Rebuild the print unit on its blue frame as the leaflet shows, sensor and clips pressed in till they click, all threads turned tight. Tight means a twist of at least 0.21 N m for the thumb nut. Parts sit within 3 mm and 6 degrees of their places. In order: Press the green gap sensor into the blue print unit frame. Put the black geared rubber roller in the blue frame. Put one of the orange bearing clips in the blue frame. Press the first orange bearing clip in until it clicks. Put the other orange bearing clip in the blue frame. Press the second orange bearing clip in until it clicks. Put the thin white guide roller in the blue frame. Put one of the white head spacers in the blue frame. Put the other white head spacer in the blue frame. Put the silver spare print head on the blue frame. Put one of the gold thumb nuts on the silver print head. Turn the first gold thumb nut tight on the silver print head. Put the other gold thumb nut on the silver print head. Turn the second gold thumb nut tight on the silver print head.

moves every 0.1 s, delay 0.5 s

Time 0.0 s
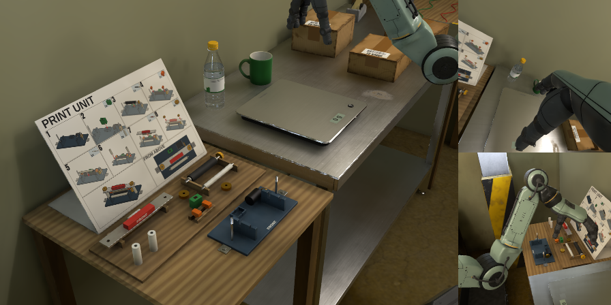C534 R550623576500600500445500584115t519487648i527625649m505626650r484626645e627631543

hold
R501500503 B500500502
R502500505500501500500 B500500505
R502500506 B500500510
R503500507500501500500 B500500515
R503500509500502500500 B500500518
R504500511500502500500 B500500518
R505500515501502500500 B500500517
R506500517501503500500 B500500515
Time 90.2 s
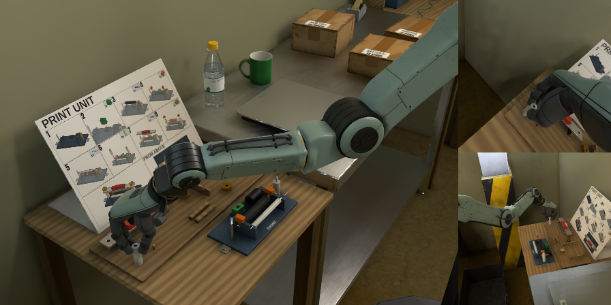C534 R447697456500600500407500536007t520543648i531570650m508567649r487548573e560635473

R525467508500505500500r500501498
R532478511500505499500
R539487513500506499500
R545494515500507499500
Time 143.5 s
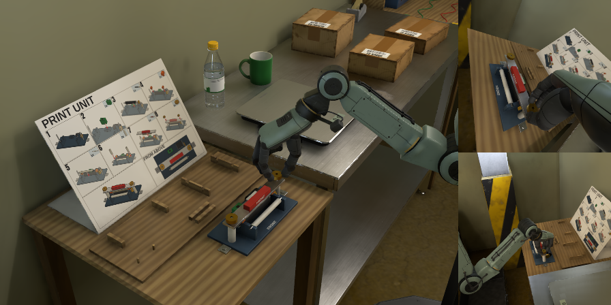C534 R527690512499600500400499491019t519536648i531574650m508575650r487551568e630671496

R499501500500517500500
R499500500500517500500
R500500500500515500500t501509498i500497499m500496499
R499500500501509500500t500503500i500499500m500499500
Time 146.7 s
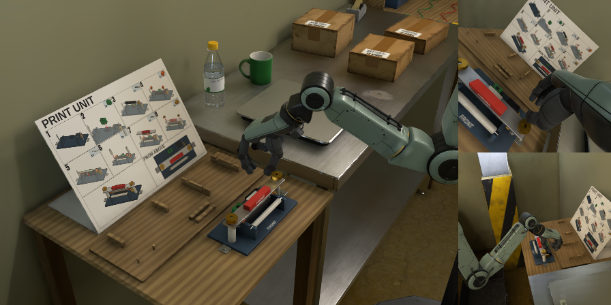C534 R518691518500600499409501542024t520539647i531582650m508582650r487548580e623671497

R495501482t508491502
R488500486t510497501
R483500494t509502500
R483500502t506505500
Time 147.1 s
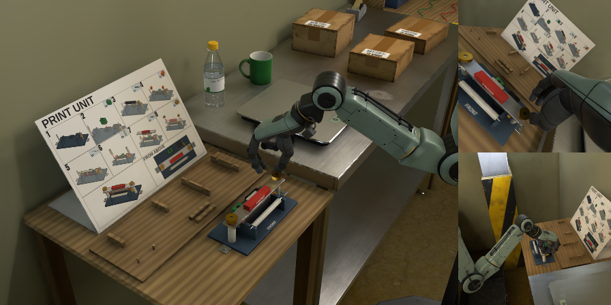C534 R524691517500600500409500542026t513537647i531582650m508582650r487548580e629671496

R486500509t503508499
R491499514t500510499
R498499516t496510499
R505500517t493508499
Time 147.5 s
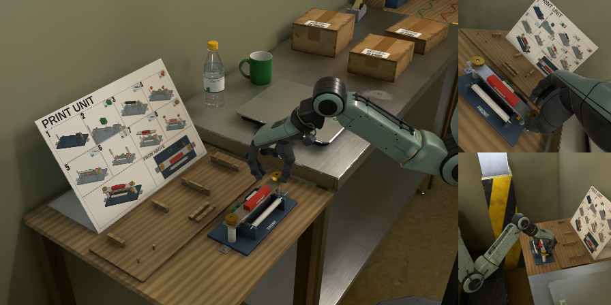C534 R522691511500600500409500541041t519522650i531582650m508582650r487548580e629671495

R512500513t490503500
R517501507t489498500
R517501499t490493501
R515501491t493489501
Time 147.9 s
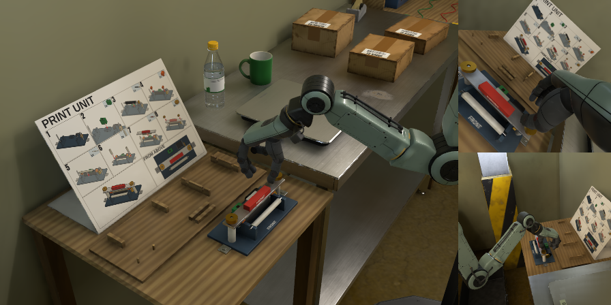C534 R516691514500600499409500542035t530528649i531582650m508582650r487548580e623671496

R509501485t497487502
R503501483t502488502
R495501484t506491502
R488501487t508497501
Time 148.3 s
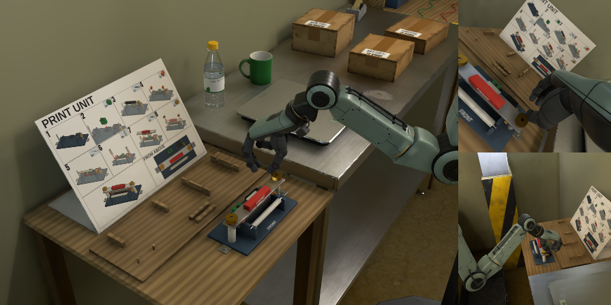C534 R521691519500600499409500542022t519541647i531582650m508582650r487548580e626671496

R484500493t509501501
R483500501t508506500
R486500509t505510500
R490499514t502513499
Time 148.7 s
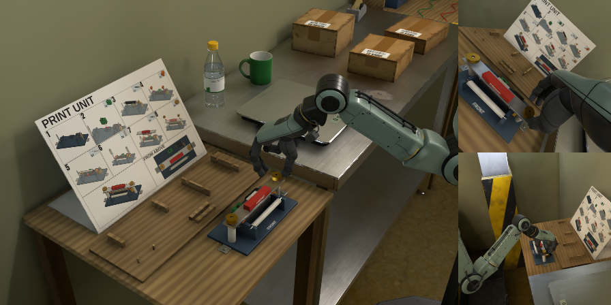C534 R524691514500600500409500541037t511526648i531582650m508582650r487548580e630671495

R497500517t497514498
R505500517t493510498
R512500514t491507499
R516500508t489499500
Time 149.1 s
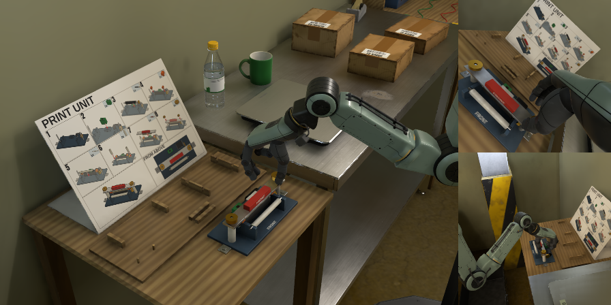C534 R518691512500600500409500541044t523519650i531582650m508582650r487548580e625671496

R517501499t491494501
R515501491t492490501
R509501485t497488502
R503501483t501488502
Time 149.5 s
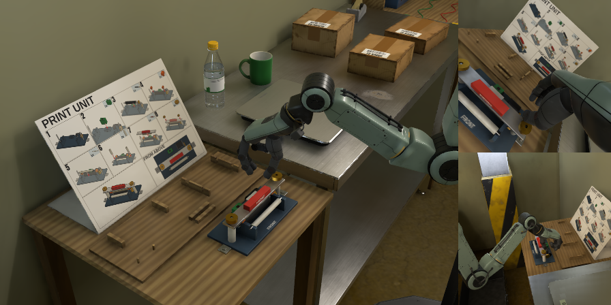C534 R518691518500600499409500542025t526538647i531582650m508582650r487548580e623671497

R495501483t506490502
R488501487t509495502
R484501493t510500501
R483500501t509506500
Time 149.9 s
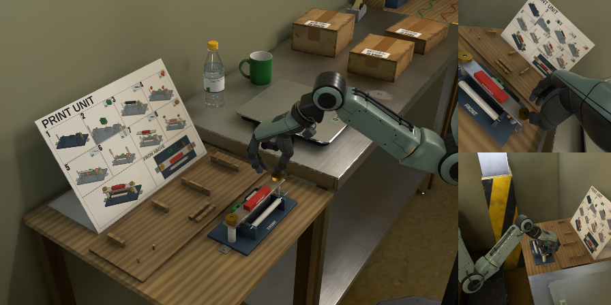C534 R524691517500600500409500542025t513538646i531582650m508582650r487548580e629671496

R486500509t506510500
R490499514t502513499
R497499517t497513499
R504500517t493511498
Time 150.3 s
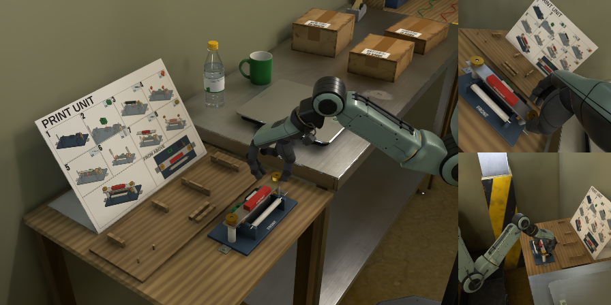C534 R522691511500600500409500541043t515520649i531582650m508582650r487548580e629671495

R512500514t488508499
R517500508t489500500
R517501499t491495500
R514500491t493491501
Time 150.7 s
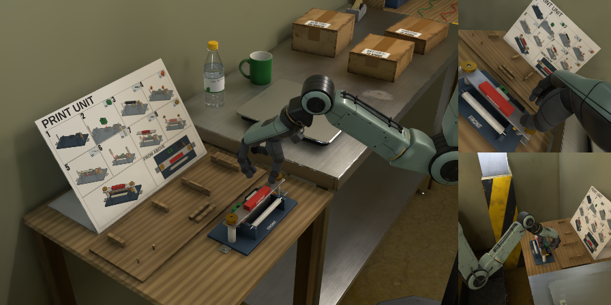C534 R517691514500600499409501542037t530526650i531582650m508582650r487548580e623671496

R509500485t497489502
R504501484t501488502
R500502488t505489502
R499502494t509493502
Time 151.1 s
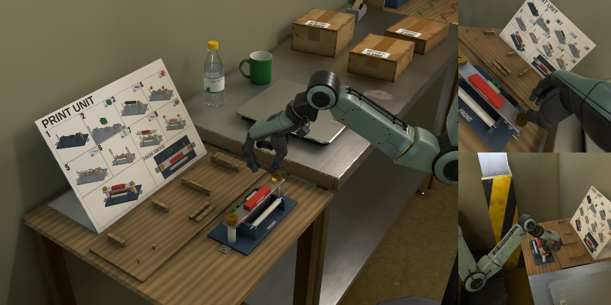C534 R521691519500600499409500542022t520541647i531582650m508582650r487548580e626671496

Rt509498501
R499500500t508501501
Rt505503500
Rt503504500
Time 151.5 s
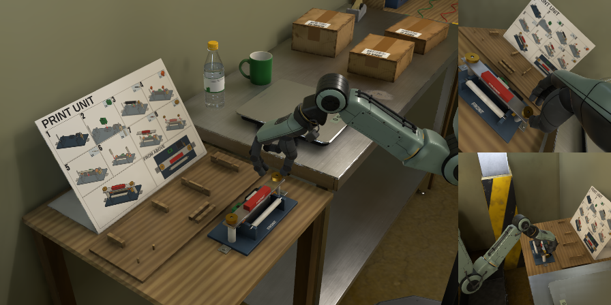C534 R525691514500600500409500541033t511530648i531582650m508582650r487548580e630671495

Rt501505499
Rt500506499
Rt500507499
R498500498t500508499
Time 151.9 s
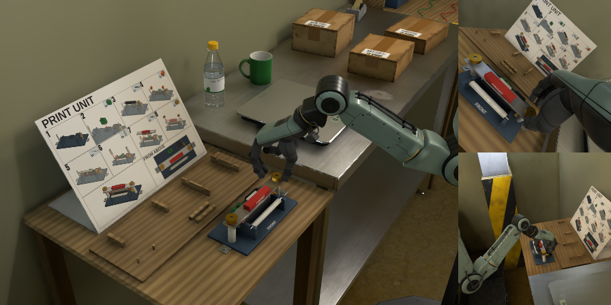C534 R524691513500600500409500541039t520524649i531582650m508582650r487548580e631671495

R497500496t500508499
R495499495t500509499
R494499496
R493500497t501510498
R493500498
R493499499t501511498
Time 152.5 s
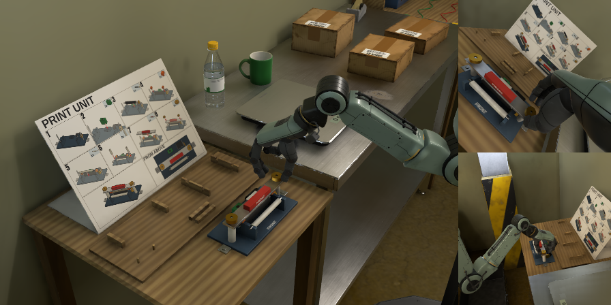C534 R524691513500600500409500541037t520526649i531582650m508582650r487548580e630671495

R493499501t500511498
R493500502t499510498
R493500502t497509498
R494500503
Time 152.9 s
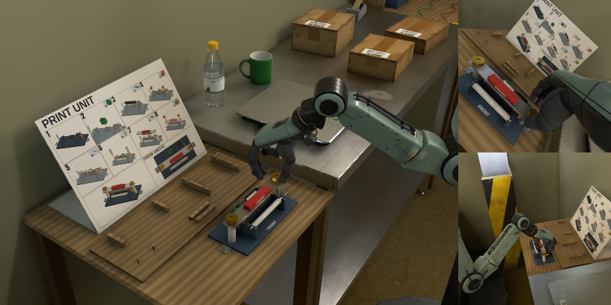C534 R523691511500600500409500541036t520527649i531582650m508582650r487548580e629671495

R495500505t495505499
R495500505t495502499
R496500505t494499500
R497500506t494499500
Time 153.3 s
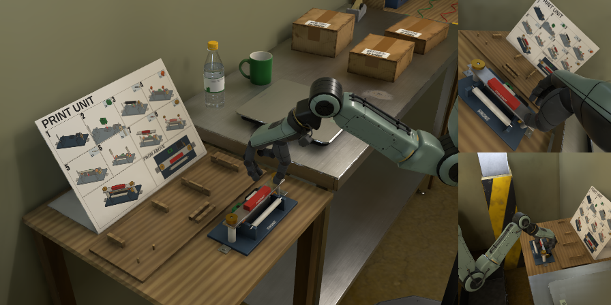C534 R520691510500600500409500542031t523532649i531582650m508582650r487548580e627671495

R497500507
R500500501500500500500t492500500
R501500499t492500499
Rt492499499
